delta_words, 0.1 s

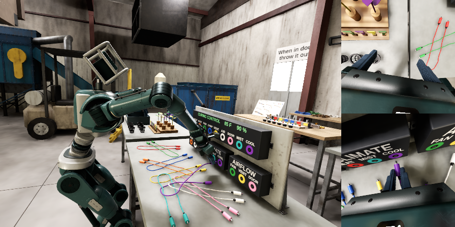R 249 392 852, 50 84 18, 33 1 -94, 14. L -200 246 1446, 37 93 4, 10 0 -99, 110. Base. Camera 469, 1 16 99, 100 -5 0

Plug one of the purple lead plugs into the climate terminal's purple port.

R right 13 down 4 away 2 tipaway 0 close 14 L right 0 B500500500
